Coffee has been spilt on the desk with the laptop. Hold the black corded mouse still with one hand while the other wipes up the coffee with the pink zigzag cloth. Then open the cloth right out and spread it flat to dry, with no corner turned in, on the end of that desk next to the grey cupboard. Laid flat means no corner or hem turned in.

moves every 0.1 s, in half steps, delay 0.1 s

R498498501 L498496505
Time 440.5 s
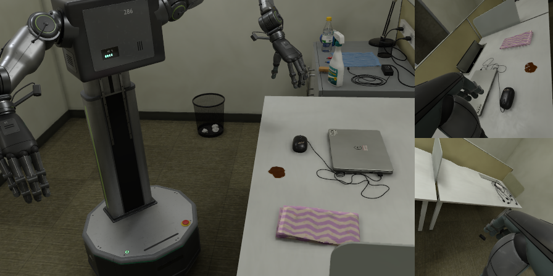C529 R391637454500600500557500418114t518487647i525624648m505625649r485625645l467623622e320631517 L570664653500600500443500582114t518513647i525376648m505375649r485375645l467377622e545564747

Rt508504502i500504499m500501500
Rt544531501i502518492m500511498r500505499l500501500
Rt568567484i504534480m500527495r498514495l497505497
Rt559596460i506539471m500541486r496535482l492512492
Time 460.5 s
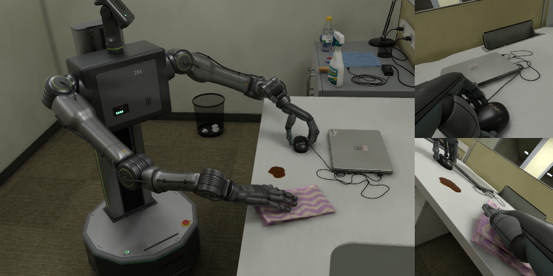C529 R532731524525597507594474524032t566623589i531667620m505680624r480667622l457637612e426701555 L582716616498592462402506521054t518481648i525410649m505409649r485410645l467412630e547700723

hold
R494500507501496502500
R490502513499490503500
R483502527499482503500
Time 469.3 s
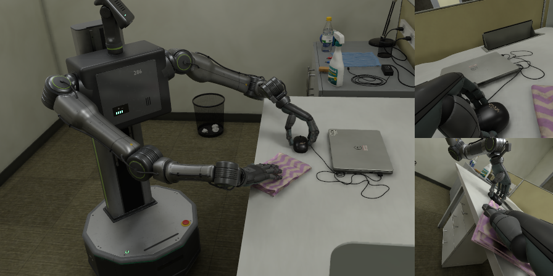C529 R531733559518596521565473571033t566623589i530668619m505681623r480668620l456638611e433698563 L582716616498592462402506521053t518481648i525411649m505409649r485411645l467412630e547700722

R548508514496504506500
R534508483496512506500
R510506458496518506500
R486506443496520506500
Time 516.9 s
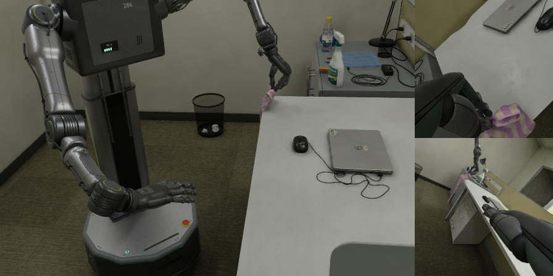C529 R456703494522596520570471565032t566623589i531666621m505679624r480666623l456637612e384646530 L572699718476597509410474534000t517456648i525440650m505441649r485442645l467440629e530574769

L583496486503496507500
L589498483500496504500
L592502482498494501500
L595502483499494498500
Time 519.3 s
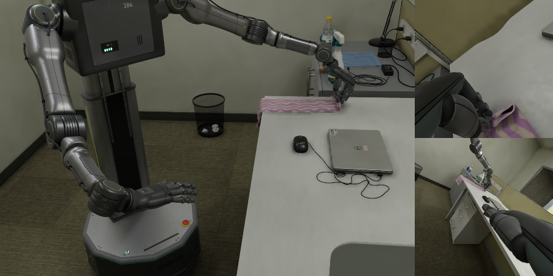C529 R456703494522596520570471565032t566623589i531666621m505679624r480666623l456637612e384646530 L647714704492600501402492519000t517456648i525440650m505441649r485442645l467440629e546632728

hold
hold
hold
hold
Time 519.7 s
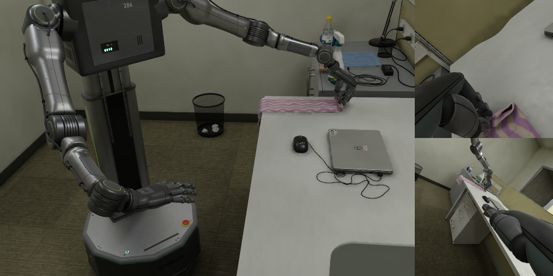C529 R456703494522596520570471565032t566623589i531666621m505679624r480666623l456637612e384646530 L648715704494600501402493519000t517456648i525440650m505441649r485442645l467440629e546633725

hold
hold
L496494500
hold
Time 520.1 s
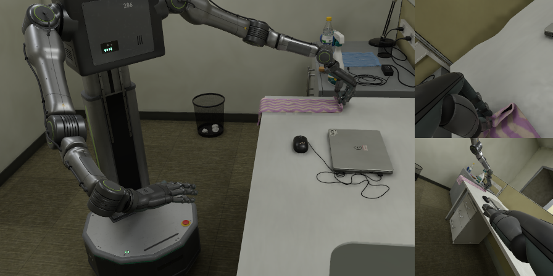C529 R456703494522596520570471565032t566623589i531666621m505679624r480666623l456637612e384646530 L648715704494600501402494519000t517456648i525440650m505441649r485442645l467440629e546633725

hold
L498494501
hold
hold
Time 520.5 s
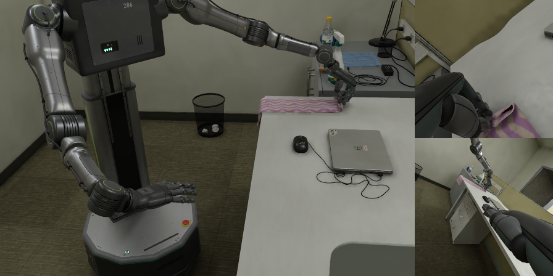C529 R456703494522596520570471565032t566623589i531666621m505679624r480666623l456637612e384646530 L648715704494600501402494519000t517456648i525440650m505441649r485442645l467440629e546633725

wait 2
L500498500498500496500
L502498499498500495500t502489496i500503499m500497500r499494501l499494501
L504500498498498490500t501505499i501488502m500489500r499484501l498485502
L505498498498498490500t501518500i500475500m500476501r500473501l498475501
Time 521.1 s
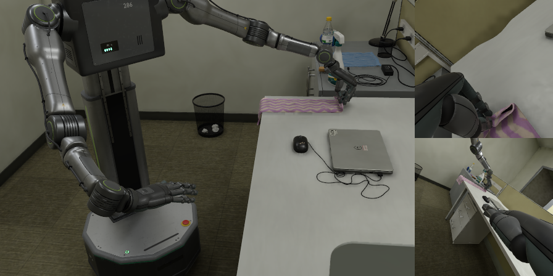C529 R456703494522596520570471565032t566623589i531666621m505679624r480666623l456637612e384646530 L649715704495600501402495519000t517456648i525440650m505440649r485441645l467439630e546633725

L506498499497498488500t501521500i500477500m500480501r501480500l501480500
L506498499497500488500t500516500i500483497m500487500r501490499
L506500499497500488500t500506500m500493500r500494499l502493499
L506500499499500487500
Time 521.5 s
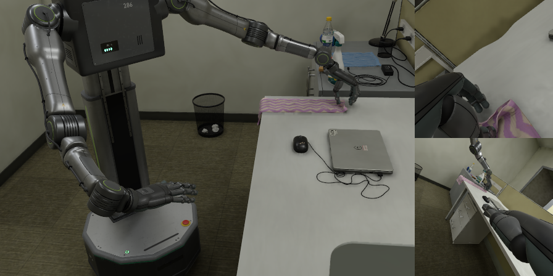C529 R456703494522596520570471565032t566623589i531666621m505679624r480666623l456637612e384646530 L651715703501600499402501518040t518475648i525417650m505417650r485417645l466415631e545634726

L506498499499500487500m500497500
L506498499499500487500
L512498497497500488500
L518498496497498488500
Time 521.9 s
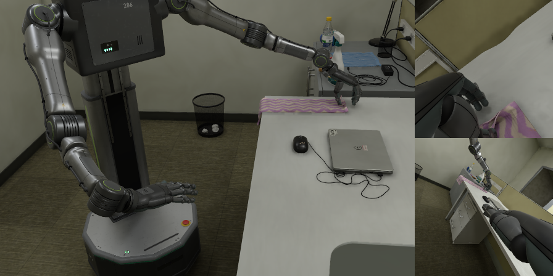C529 R456703494522596520570471565032t566623589i531666621m505679624r480666623l456637612e384646530 L653716703508600499402508518045t518476648i525413649m505413649r485412645l467410630e544636727

L524496494496500486500
L526494495498500486500
L526494495498500486500
L526492495498500486500
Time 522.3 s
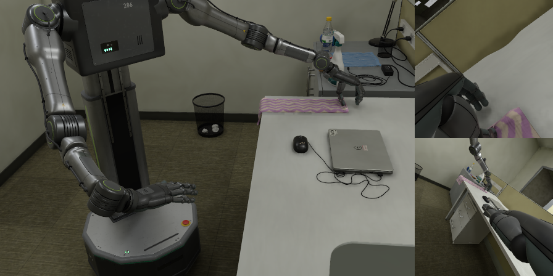C529 R456703494522596520570471565032t566623589i531666621m505679624r480666623l456637612e384646530 L657716702515599496403515517045t518476648i525413649m505413649r485412645l467410630e545637723

L526488495498500486500
L524480496499500487500
L517466499
L509454500499498498500
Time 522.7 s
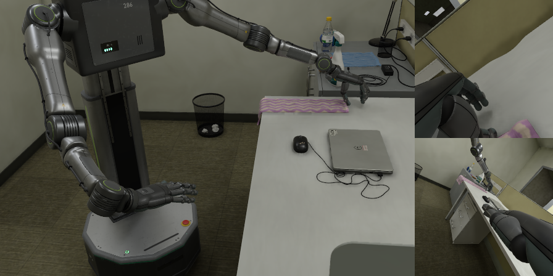C529 R456703494522596520570471565032t566623589i531666621m505679624r480666623l456637612e384646530 L663715701523597495404523517045t518476648i525413649m505413649r485412645l467410630e547637718

L503448503501498502500
L502450504502500504500
L499464503
hold
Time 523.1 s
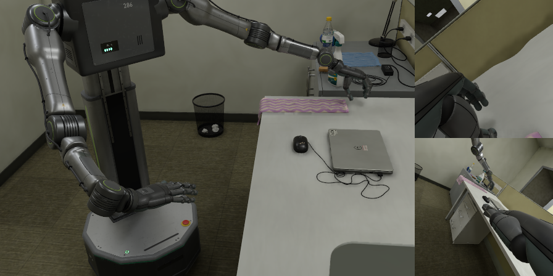C529 R456703494522596520570471565032t566623589i531666621m505679624r480666623l456637612e384646530 L665708702523597496404523517045t518476648i525413649m505413649r485412645l467410630e548634721

hold
hold
hold
hold
hold
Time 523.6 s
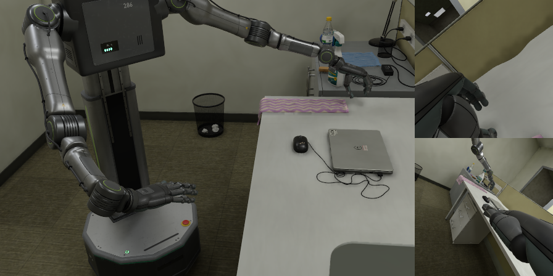C529 R456703494522596520570471565032t566623589i531666621m505679624r480666623l456637612e384646530 L665706702522597496404522517045t518476648i525413649m505413649r485412645l467410630e548633722

L494494501
hold
hold
hold
L492496501498494501500
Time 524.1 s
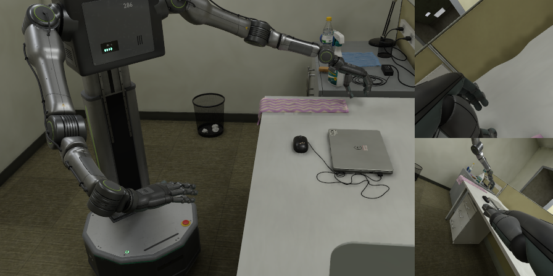C529 R456703494522596520570471565032t566623589i531666621m505679624r480666623l456637612e384646530 L665705702522597496404522517045t518476648i525413649m505413649r485412645l467410630e548633722

L489496505499488503500
L487498510500478504500
L485498515498470505500
L481498517498462505500
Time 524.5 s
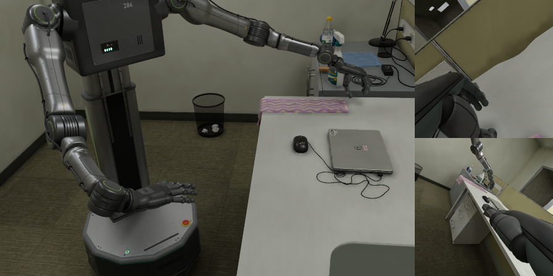C529 R456703494522596520570471565032t566623589i531666621m505679624r480666623l456637612e384646530 L664706703520598497403521509045t518476648i525413649m505413649r485412645l467410630e547633724

L480498520498458505500
L479498522499456507500
L482496523499454507500
L482496523499454507500
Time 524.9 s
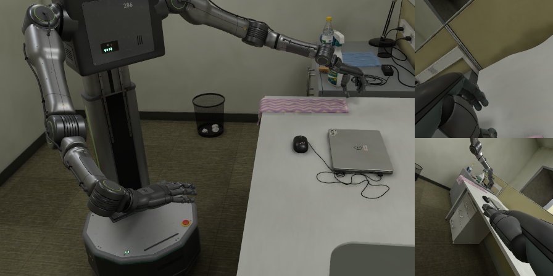C529 R456703494522596520570471565032t566623589i531666621m505679624r480666623l456637612e384646530 L661706707517599500402517486045t518476648i525413649m505413649r485412645l467410630e546634726

L481496521499454507500
L479498522499454507500
L479498522499454507500
L480498524499454507500
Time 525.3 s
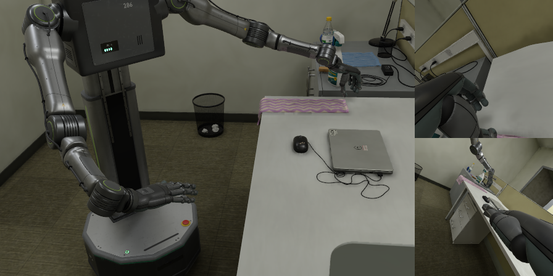C529 R456703494522596520570471565032t566623589i531666621m505679624r480666623l456637612e384646530 L658706711512599503409512460045t518476648i525413649m505413649r485412645l467410630e546634724

L481498521499454507500
L481502521497456508500
L481506521497456508500
L479512522497456508500
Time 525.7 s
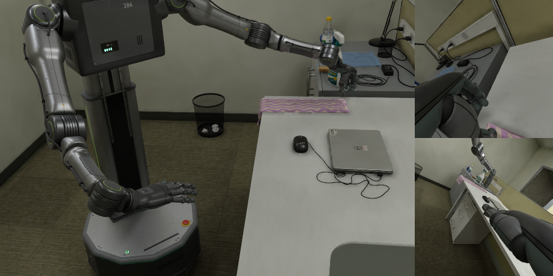C529 R456703494522596520570471565032t566623589i531666621m505679624r480666623l456637612e384646530 L655707714507600504423508437045t518476648i525413649m505413649r485412645l467410630e548634719

L477520523496458506500
L480524520498466505500
L482526514497476503500
L488526507499486503500
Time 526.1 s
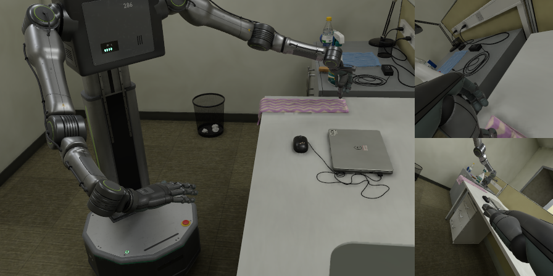C529 R456703494522596520570471565032t566623589i531666621m505679624r480666623l456637612e384646530 L652711718502600503439504421045t518476648i525413649m505413649r485412645l467410630e551634711

L491528504
L494518501
hold
hold
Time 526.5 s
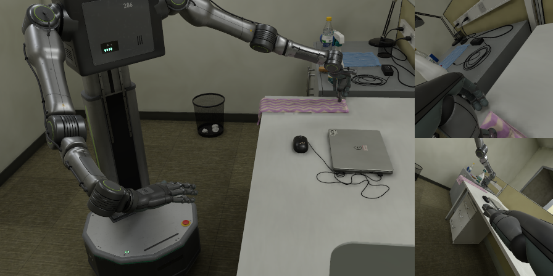C529 R456703494522596520570471565032t566623589i531666621m505679624r480666623l456637612e384646530 L651716718501600503443503418045t518476648i525413649m505413649r485412645l467410630e553633704

hold
L495496502
L495500502
L495502502
L494504501
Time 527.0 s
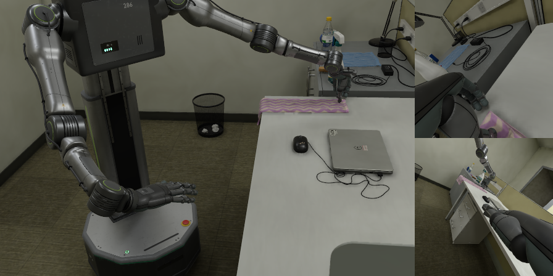C529 R456703494522596520570471565032t566623589i531666621m505679624r480666623l456637612e384646530 L651716719501600503442503418045t518476648i525413649m505413649r485412645l467410630e553633703

L494504501501500497500
L494504501
L494504501
L495504502
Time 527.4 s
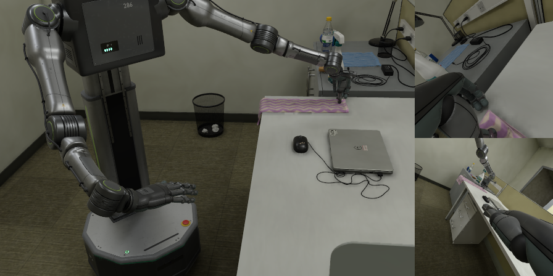C529 R456703494522596520570471565032t566623589i531666621m505679624r480666623l456637612e384646530 L651718719502600503442504418045t518476648i525413649m505413649r485412645l467410630e553633701

L494496501t500499500
hold
hold
hold
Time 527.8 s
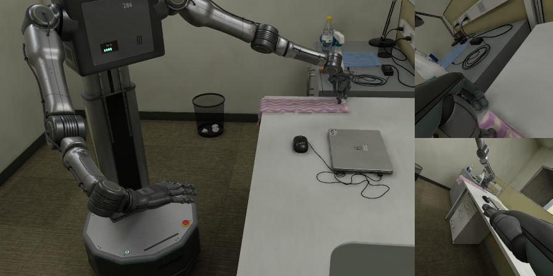C529 R456703494522596520570471565032t566623589i531666621m505679624r480666623l456637612e384646530 L651718718502600503442504418045t517476648i525413649m505413649r485412645l467410630e553633700

hold
Lt501499500
Lt501497500i500501500m500503500r500502500l500502500
L493494499t500494500i500504500m500506500r500505500l500505500
L489492496r500505500
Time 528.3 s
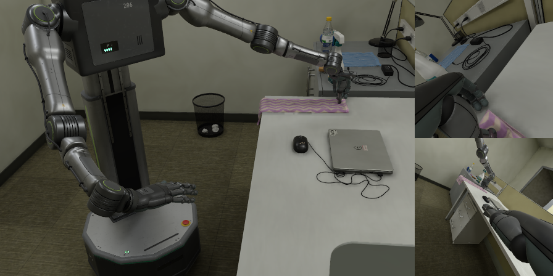C529 R456703494522596520570471565032t566623589i531666621m505679624r480666623l456637612e384646530 L651718719502600503443504418044t518476648i525413649m505413649r485413645l467411630e553633701

L489492496t500495500i500504500m500506500r500505500l500505500
L489494494t500495500i500504500m500506500r500505500l500505500
L491494493t500495500i500504500m500506500r500505500l500505500
L491494493t500495500i500504500m500506500r500505500l500505500
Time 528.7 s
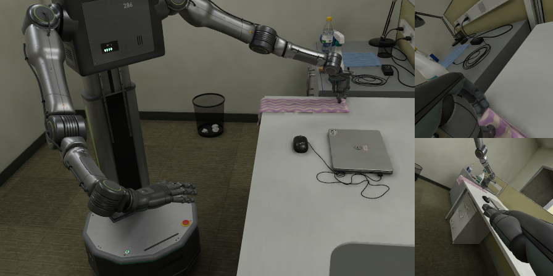C529 R457703494522596520570471565032t566623589i531666621m505679624r480666623l456637612e384646530 L650717718502600503443504418031t518469648i525419649m505421649r485419645l467417630e552635704

L491496493t500495500i500504500m500506500r500505500l500505500
L489496494t500495500i500504500m500506500r500505500l500506500
L491496493t500495500i500504500m500506500r500505500l500506500
L491496493t500495499i500504500m500506499r500505500l501506500
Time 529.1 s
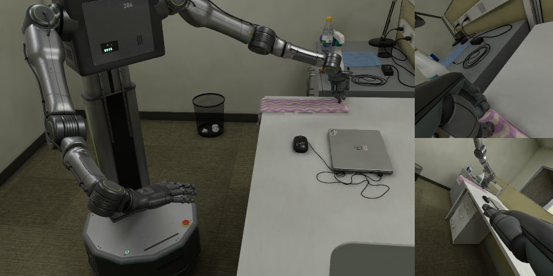C529 R456703494522596520570471565032t566623589i531666621m505679624r480666623l456637612e384646530 L650717717502600503443504418019t518463648i525424649m505429650r485426645l467424630e551636705

L491496493t500495499i500504500m500506499r500505500l501506500
L491496493t500495500i500505500m500506500r500505500l500506500
L491496495i500505500r500505500l500505500
L491496495t500497500i500505500m500505500r500505500l500506500
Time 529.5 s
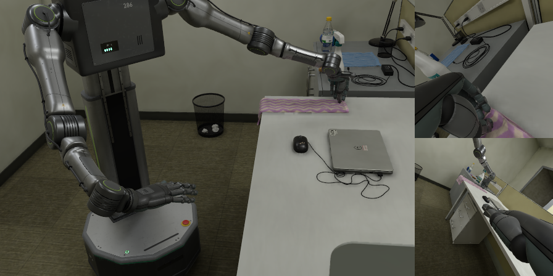C529 R456703494522596520570471565032t566623589i531666621m505679624r480666623l456637612e384646530 L649717715502600503443504418007t518457648i525429649m505436649r485432645l467432630e550637707

L491496493t500495500i500505500m500506500r500505500l500506500
Li500505500r500505500l500505500
Lt500495500i500505500r500505500
L495496498t500495500i500506500r500504500
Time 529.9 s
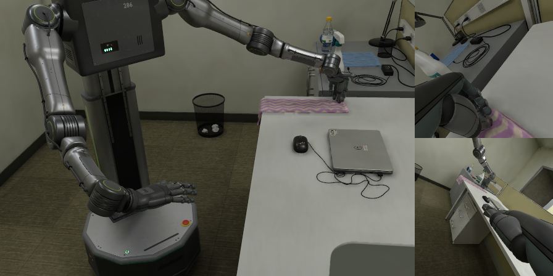C529 R456703494522596520570471565032t566623589i531666621m505679624r480666623l456637612e384646530 L648717714502600503443504418000t518453648i525435649m505441650r485438645l467439630e549638708

Lt499494500i500506499
Lt500495499i500503499m500502499
Lt500490497i499505498m500503498
Lt501484494i499508497m500505497
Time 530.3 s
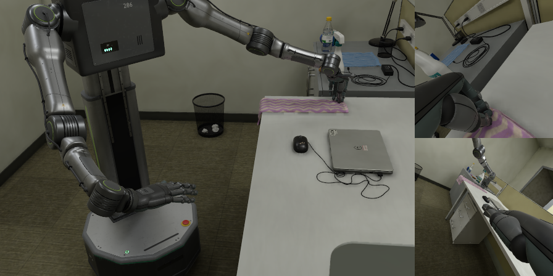C529 R456703494522596520570471565032t566623589i531666621m505679624r480666623l456637612e384646530 L648717714502600503443504418000t518451649i525439650m505442650r485442645l467440630e549638708

Lt502482493i499510497m500506497
Li499511496
hold
hold
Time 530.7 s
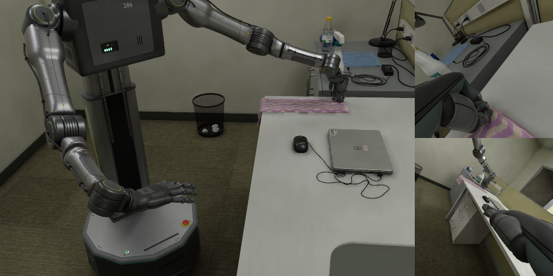C529 R456703494522596520570471565032t566623589i531666621m505679624r480666623l456637612e384646530 L648717714502600503443504418000t517447648i526438650m504443649r485442645l467440630e549638708

L496494500
L494482496
L493468494
L492450491
L491440489
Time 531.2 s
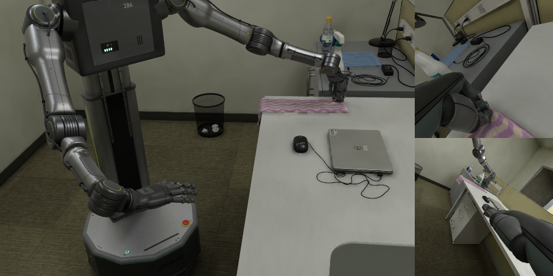C529 R457703494522596520570471565032t566623589i531666621m505679624r480666623l456637612e384646530 L647715714502600503443504418000t517447648i526438650m504444649r485442645l467440630e549638710

L491442489
L492450491
L495468493
hold
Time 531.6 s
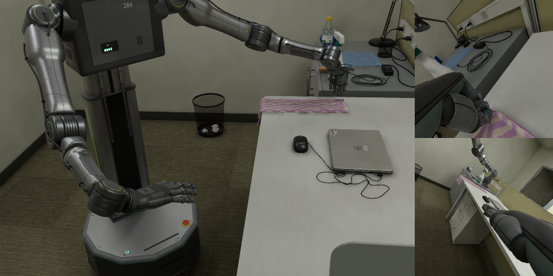C529 R456703494522596520570471565032t566623589i531666621m505679624r480666623l456637612e384646530 L646706712503600503443504418000t517447648i526438650m504444649r485442645l467440630e548635716

Lt500502500i499501499m501496500r500497500l500496500
hold
Lr500497500
Lt500498500i499503499
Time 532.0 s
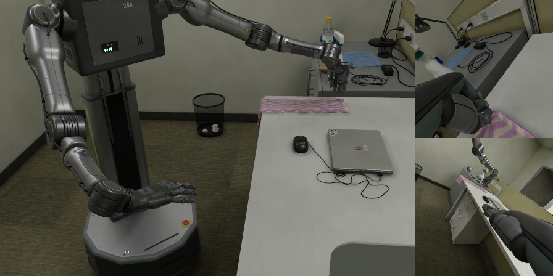C529 R456703494522596520570471565032t566623589i531666621m505679624r480666623l456637612e384646530 L646705711502600503443504418000t518449648i525437650m505441649r485440645l467437630e549635717

Lt501497499i500504499
Li500503499
L498496501t501498499
hold
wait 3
